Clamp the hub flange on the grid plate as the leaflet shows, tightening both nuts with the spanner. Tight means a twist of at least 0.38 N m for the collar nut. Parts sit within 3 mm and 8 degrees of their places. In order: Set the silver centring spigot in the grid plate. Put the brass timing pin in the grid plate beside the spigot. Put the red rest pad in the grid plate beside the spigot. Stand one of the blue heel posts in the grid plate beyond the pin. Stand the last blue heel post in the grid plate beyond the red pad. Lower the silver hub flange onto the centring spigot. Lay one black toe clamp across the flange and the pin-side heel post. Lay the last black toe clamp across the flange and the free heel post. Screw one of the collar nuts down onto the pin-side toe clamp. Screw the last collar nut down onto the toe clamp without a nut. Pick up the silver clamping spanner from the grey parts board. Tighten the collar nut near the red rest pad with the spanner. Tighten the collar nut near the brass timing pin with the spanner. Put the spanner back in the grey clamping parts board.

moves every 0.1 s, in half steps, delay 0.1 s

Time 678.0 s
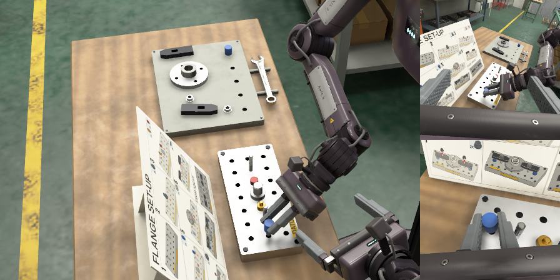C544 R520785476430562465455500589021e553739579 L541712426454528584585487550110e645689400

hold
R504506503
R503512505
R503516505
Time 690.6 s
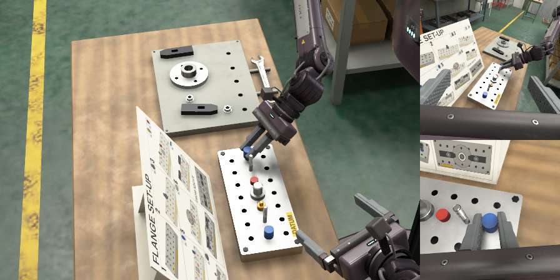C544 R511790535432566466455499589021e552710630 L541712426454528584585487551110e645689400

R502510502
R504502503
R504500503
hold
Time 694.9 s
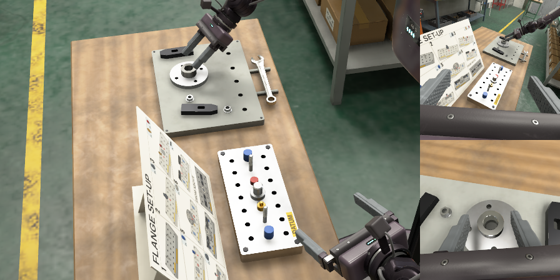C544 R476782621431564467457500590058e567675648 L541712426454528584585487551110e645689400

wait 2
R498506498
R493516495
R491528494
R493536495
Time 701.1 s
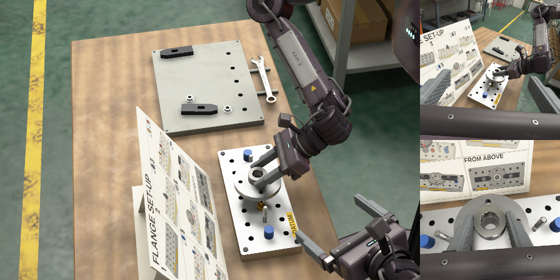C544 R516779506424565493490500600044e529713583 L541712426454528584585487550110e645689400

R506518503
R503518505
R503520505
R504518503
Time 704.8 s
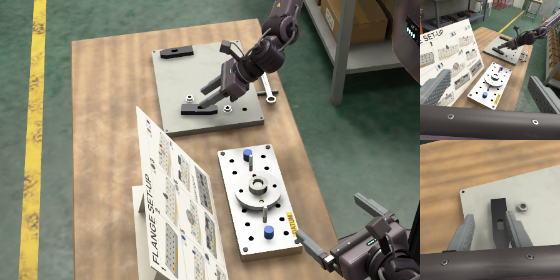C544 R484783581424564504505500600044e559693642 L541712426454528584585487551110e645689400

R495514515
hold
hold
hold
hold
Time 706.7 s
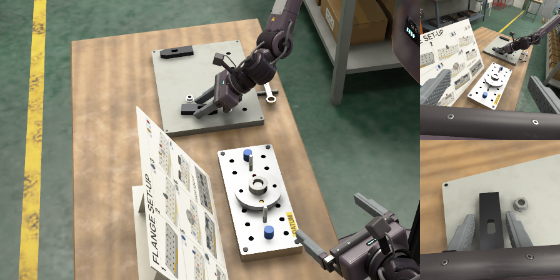C544 R481795583424564504505500600044e558700639 L541712426454528584585487550110e645689400

R502498500500500500460
R502498500500500500460
R502498500500500500460
R502500502500500500463
hold
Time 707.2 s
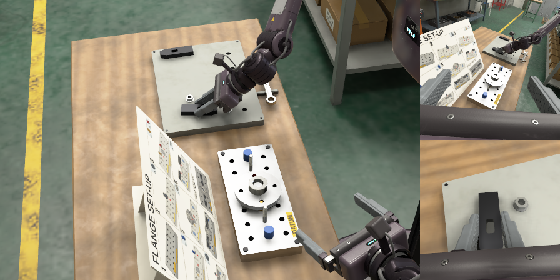C544 R481795583424564504505500600030e558700639 L541712426454528584585487551110e645689400

hold
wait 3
R502480500
R503460494500498502500
R508438477500488502500
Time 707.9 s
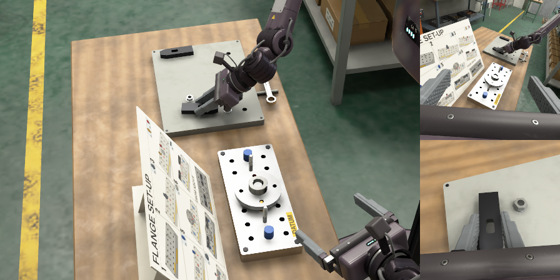C544 R481791583423564503504500600030e559698640 L541712426454528584585487550110e645689400

R518430454500476500500
R529442426500464500500
R536466405500454502500
R540478393498448502500
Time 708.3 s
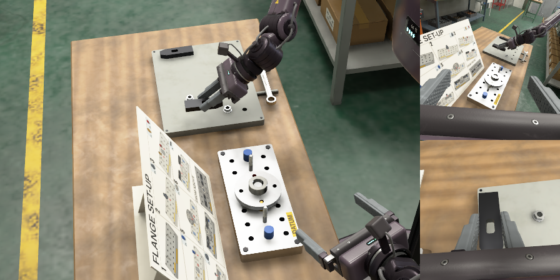C544 R485780570425565487483499599030e560692643 L541712426454528584585487550110e645689400

R543482390498446500500
R545482390500444500500
R547482388500444500500
R547486390498444500500
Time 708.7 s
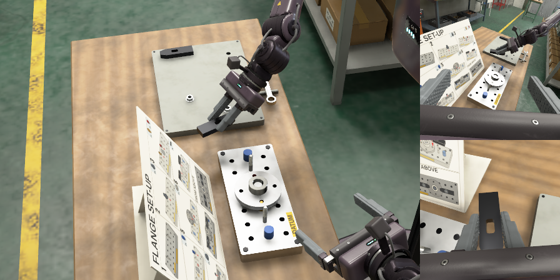C544 R495776543439565455440500580030e557695641 L541712426454528584585487550110e645689400

R549488391498444500500
R549488391500444502500
R551488391500442500500e461536455
R550490393498442500500e456536446
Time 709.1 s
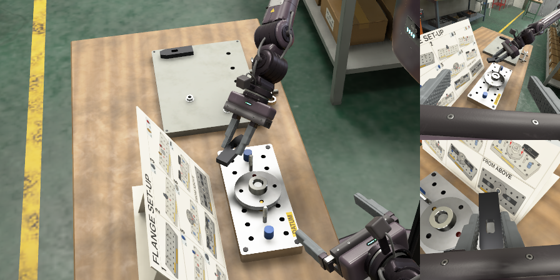C544 R505774518464564433412500547030e551702633 L541712426454528584585487551110e645689400

R550492397498444500500e454538436
R554494397500444500500e452538423
R551494399500446500500e450532413
R545496412500452500500
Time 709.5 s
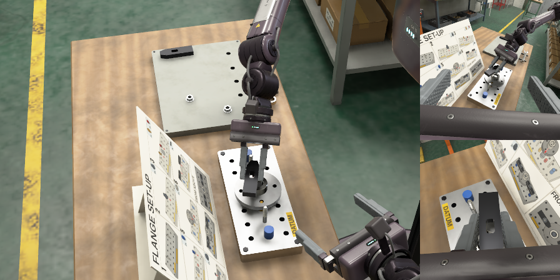C544 R515774497491564424401500512030e544709623 L541712426454528584585487551110e645689400

R536500431500460500500
R523510459500474500500
R513520482498488500500
R507514497
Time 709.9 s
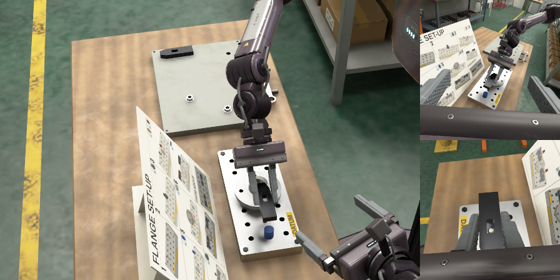C544 R521776483512564424401500485030e535713606 L541712425454528584585487550110e645689400

hold
R500496502500500502500
R500498502
hold
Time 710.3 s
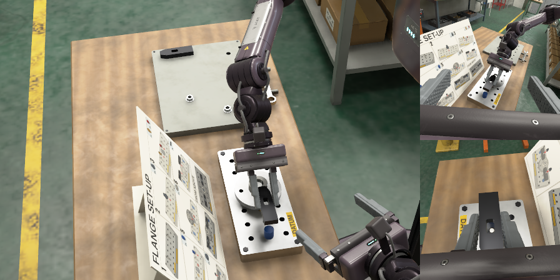C544 R521777483511564424401500485030e536713606 L541712426454528584585487550110e645689400

hold
hold
R501496506
hold
R501496504
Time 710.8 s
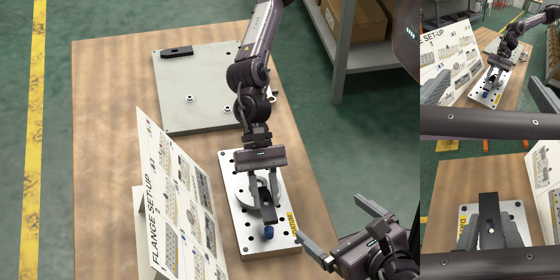C544 R521777483511564424401500485030e536713606 L541712426454528584585487550110e645689400

hold
hold
R502504502
R502510502
R502516502
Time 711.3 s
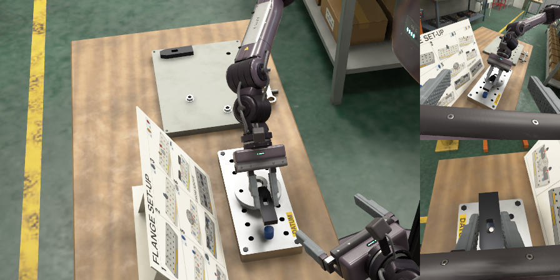C544 R521778483511564424401500485030e536713606 L541712426454528584585487550110e645689400

R501518504
R501522504
R501524504
R501522504
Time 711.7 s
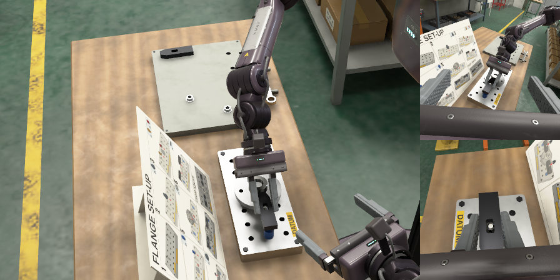C544 R521784483511564424401500485030e536716604 L541712426454528584585487550110e645689400

R502516502
R502508502
hold
hold
R502500502500500500512
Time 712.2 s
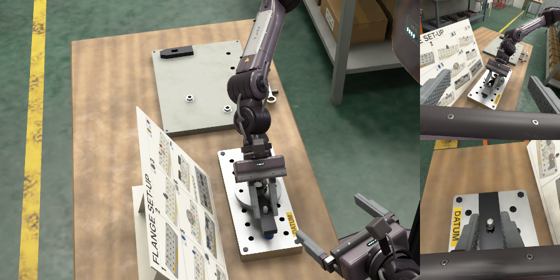C544 R521786483511564424401500485030e537716604 L541712426454528584585487550110e645689400

hold
hold
hold
hold
hold
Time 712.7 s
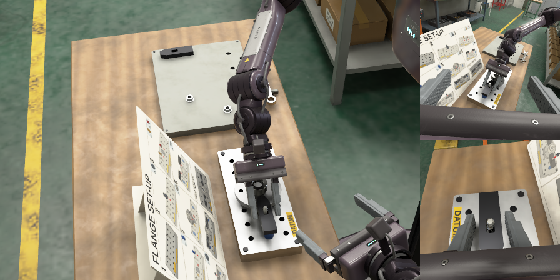C544 R521786483511564424401500485042e537717604 L541712426454528584585487550110e645689400

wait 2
R499480506
R496460512500502500500
R489448531500510500500
R483448556500516500500
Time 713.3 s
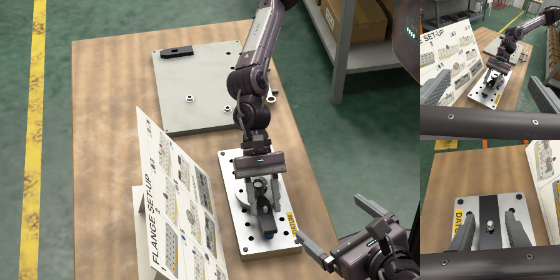C544 R521782484511564424401500486042e536715605 L541712426454528584585487550110e645689400

R475464579498522500500
R466484592498526500500
R463496601500528500500
R462500605500530500500
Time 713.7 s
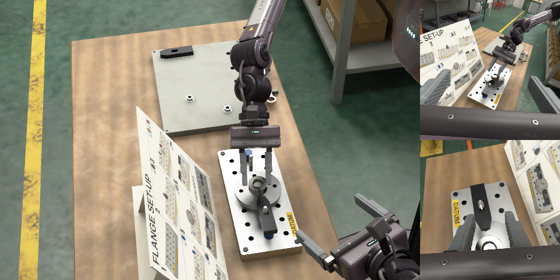C544 R515774500498564423400500502042e542708621 L541712426454528584585487550110e645689400

R460500605498530500500
R462500605498530500500
R462500607500530500500
R462500607500530500500
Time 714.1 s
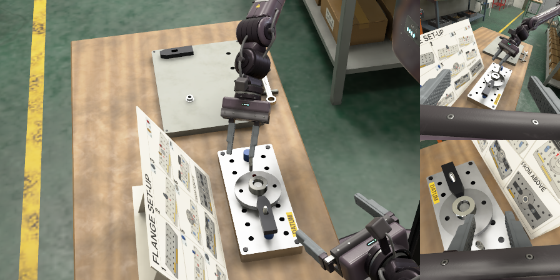C544 R506775526479564426404500527042e554695638 L541712426454528584585487550110e645689400

R461500609500532500500
R462500607500532500500
R462502607500530500500
R461502609500530500500
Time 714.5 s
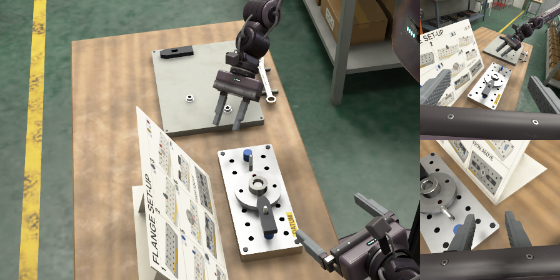C544 R497775550462564433413500549042e561683645 L541712426454528584585487550110e645689400

R463502609500532500500
R463502609500532500500
R463502609500530500500
R463502609500530502500
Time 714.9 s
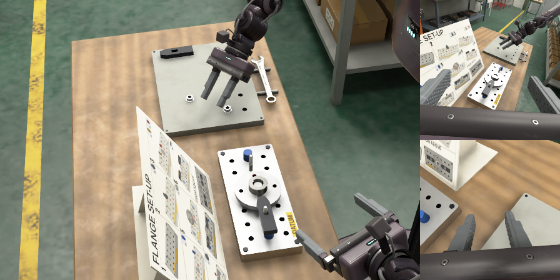C544 R489775574448564444427501568042e565674647 L541712426454528584585487551110e645689400

R463504609500532502500
R463504609500532500500
R463504609500530500500
R465502610502530500500
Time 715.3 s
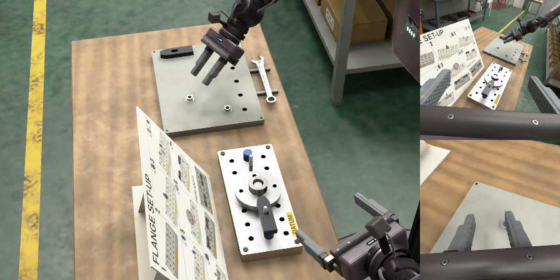C544 R481776598436564457445501583042e567670648 L541712426454528584585487551110e645689400

R465502610502532500500
R465504612500532500500
R465506610500530500500
R468508608500528500500
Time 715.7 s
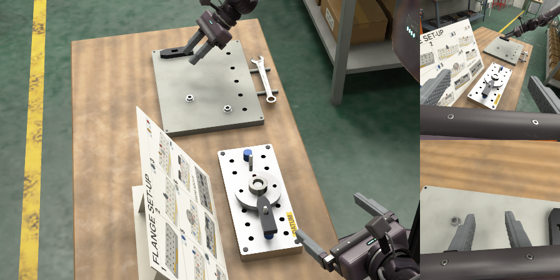C544 R473777623428564474466501594042e567671648 L541712426454528584585487551110e645689400

R471520599500524500500
R476532585502518502500
R482534562
R489528539500504500500
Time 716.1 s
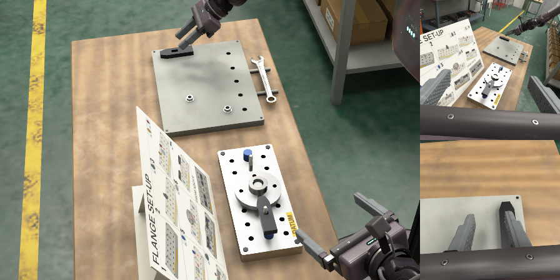C544 R467783644425564485481500598042e564678647 L541712426454528584585487551110e645689400

R497514518
hold
R502498498502500500500
hold
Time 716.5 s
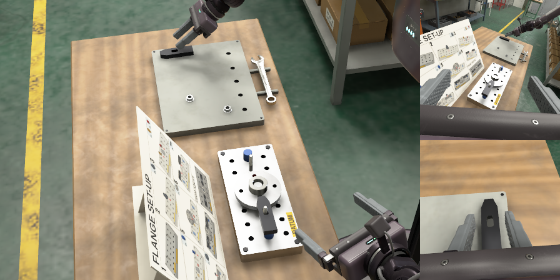C544 R466786647425564486482501598042e564681646 L541712426454528584585487551110e645689400

hold
R496506499
R492516497
R490528496
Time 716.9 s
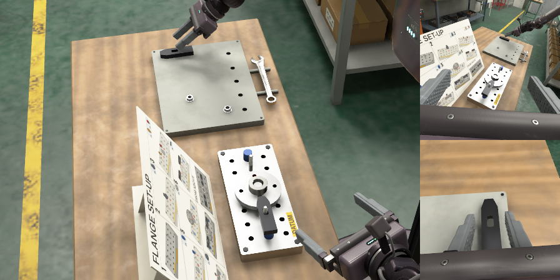C544 R465786647425564486482500598042e563682646 L541712426454528584585487551110e645689400

R492534497
R496530497
R500520498
R504508501
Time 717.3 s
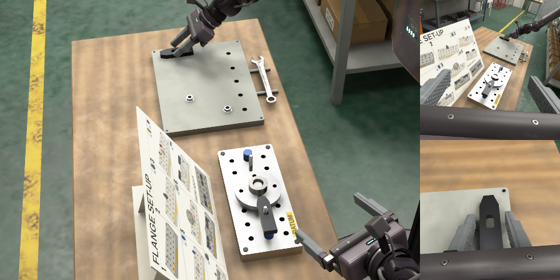C544 R463794646425564486482500598042e561690644 L541712426454528584585487551110e645689400

R504500501
hold
R502498500500500500460
hold
hold
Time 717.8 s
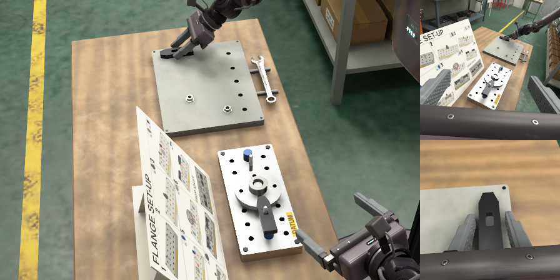C544 R463794647425564486482500598042e561690644 L541712426454528584585487551110e645689400

hold
hold
hold
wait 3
R502480498
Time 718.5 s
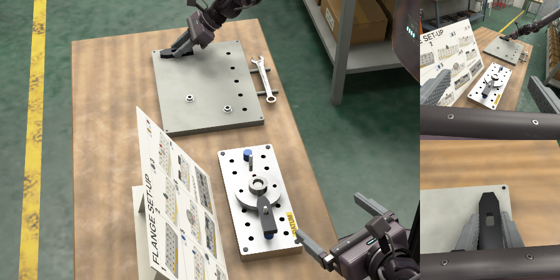C544 R463794647425564486482500598030e561690644 L541712426454528584585487551110e645689400

R505458495500498500500
R510436475500490502500
R522430451500482502500
R533444426500474500500
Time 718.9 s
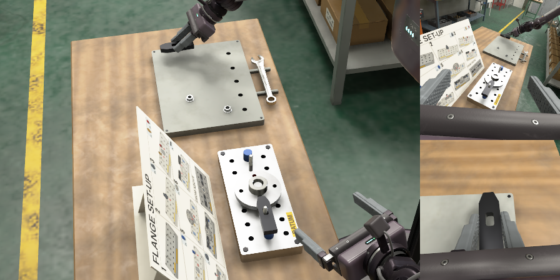C544 R465784641426564481475500597030e564679647 L541712427454528584585487550110e645689400

R538466407500466500500
R542480395500462502500
R544484392500462502500e511488506
R547484390500462500500
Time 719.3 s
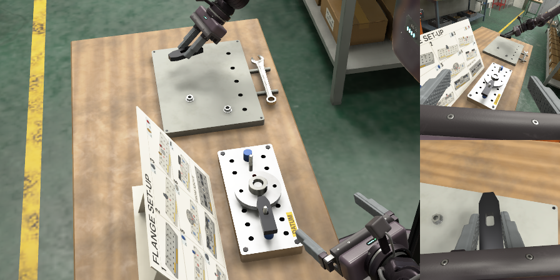C544 R473779622432564465453499589030e566673647 L541712426454528584585487551110e645689400

R547482388498460500500
R552486393498460500500
R550488393500460502500
R549490391500460500500
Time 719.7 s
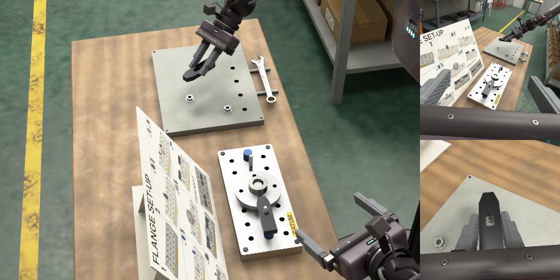C544 R484776595447564444427499568030e567672648 L541712426454528584585487550110e645689400

R549488391498460500500
R550488393498460500500
R552490395500460500500
R552490395500460500500
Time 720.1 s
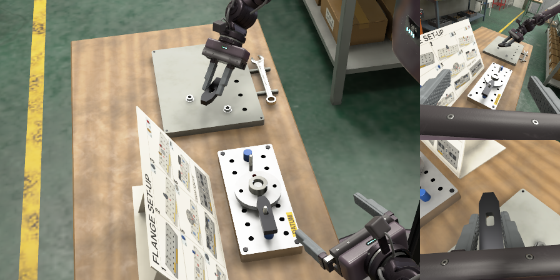C544 R494774571467564431410500543030e565675647 L541712426454528584585487551110e645689400

R550492395500462500500
R550494397500462500500
R552494397500460500500
R551494399500460500500
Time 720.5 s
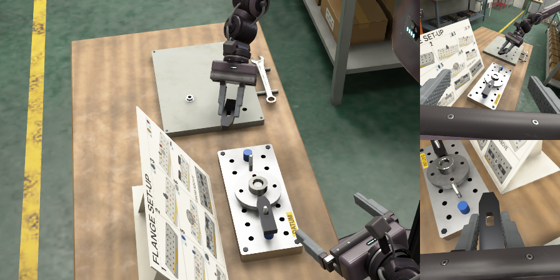C544 R504774548489565424401500514030e559685644 L541712426454528584585487551110e645689400

R549494403498462500500
R542496416498468500500
R536500431500474500500
R525512458500482500500
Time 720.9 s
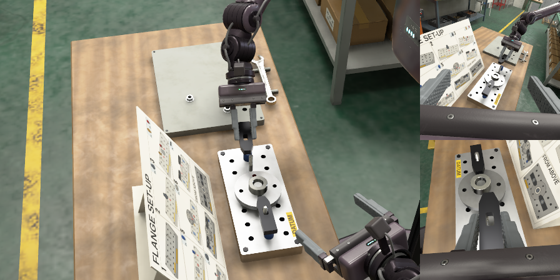C544 R512773530507564424400500491030e553695638 L541712426454528584585487551110e645689400

R513522480500490500500
R507514495
hold
R502498502
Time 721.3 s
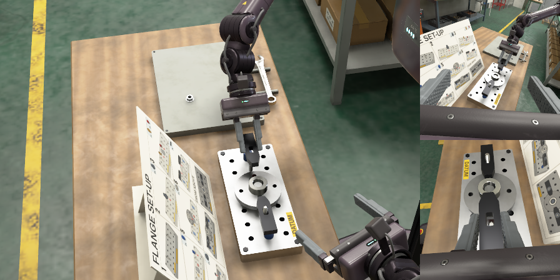C544 R515777525512564424401500485030e549700633 L541712426454528584585487550110e645689400

hold
hold
R502504502
R502512502
R502516502
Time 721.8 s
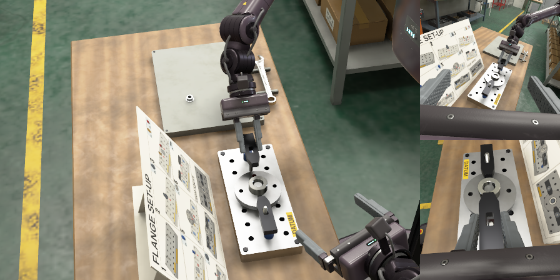C544 R515777525512564424401500485030e549700633 L541712426454528584585487550110e645689400

R500518502
R502522502
R502524502e493508491
R502520502e493506491
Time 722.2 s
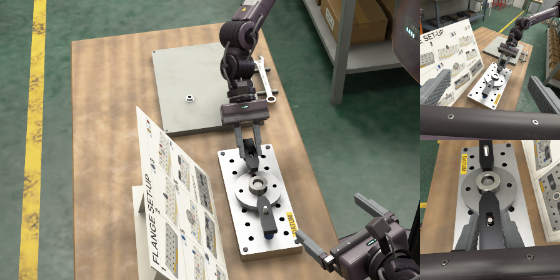C544 R515783525512564424401500485030e548703631 L541712426454528584585487550110e645689400

R502516502
hold
R502502500
hold
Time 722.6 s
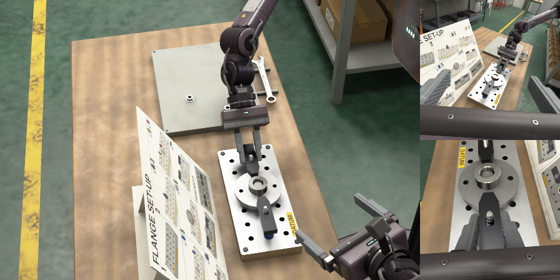C544 R515786525512564424401500485030e548704630 L541712426454528584585487550110e645689400

hold
R502500500498500500512
hold
hold
hold
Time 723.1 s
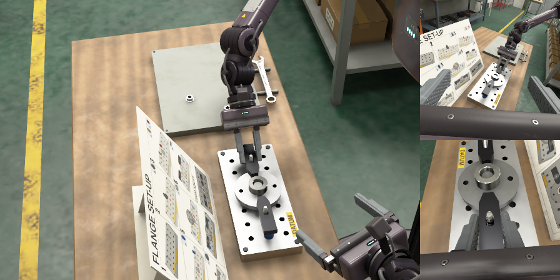C544 R515786525512564424401500485042e548704630 L541712426454528584585487551110e645689400

hold
hold
R501480504500502502500
R501462508500506502500
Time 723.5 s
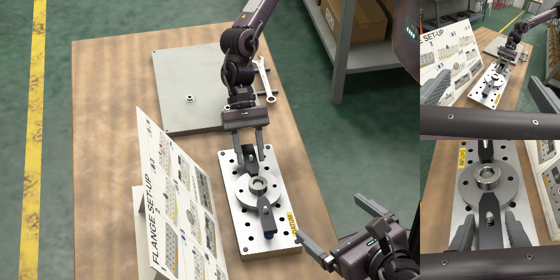C544 R515785525511564424401500485042e549703631 L541712426454528584585487550110e645689400

R494450521500518500500
R489446539500534500489
R486462557498548500500
R485482566498556500500
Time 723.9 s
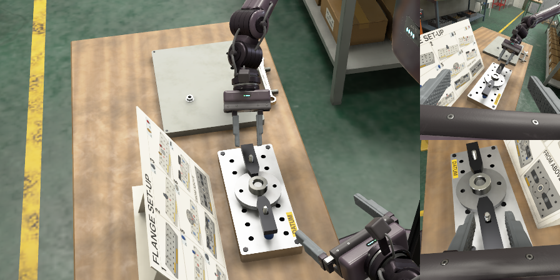C544 R513775531497564423400499504042e553696637 L541712426454528584585487550110e645689400

R482494570498560500500
R480498570498562502500
R482502572498562502500
R482504574498562502500
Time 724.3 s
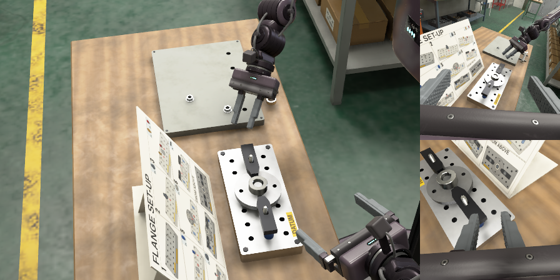C544 R509774547463563432412500548031e562683645 L541712426454528584585487551110e645689400

R484506574500560502500
R485506575500560502500
R485510579500562502500
R487514579500560502500
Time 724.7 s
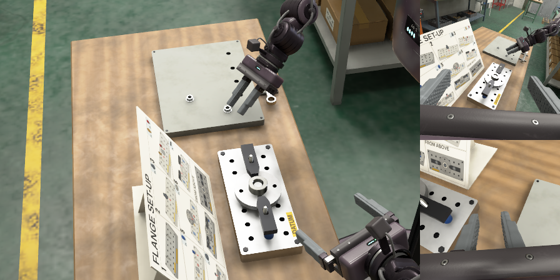C544 R505776565433562459448500585031e564679647 L541712426454528584585487551110e645689400

R488526581500550502500
R489538579500538502500
R492538561500522502500
R495530540
